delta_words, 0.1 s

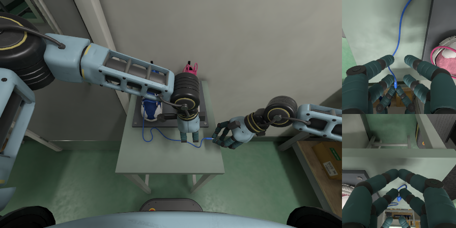R 181 502 227, -47 88 4, -1 4 -100, 0, tips 19 -7 131, 19 6 131, -19 8 132, -19 -8 131. L 67 463 236, 16 99 4, 3 -5 100, 15, tips 19 16 131, 19 -15 131, -19 -15 131, -19 15 131. Base. Head 0 55. Camera 1370, 0 83 56, 100 0 0

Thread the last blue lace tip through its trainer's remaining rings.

R left 48 up 28 away 19 tipaway 3 tipleft 3t500502500i500497499m500494497r500506498 L left 45 up 21 away 14 tipaway 1 cw 2 tipright 5 open 1t500500500i500500500m500500500r500500500 B500500500
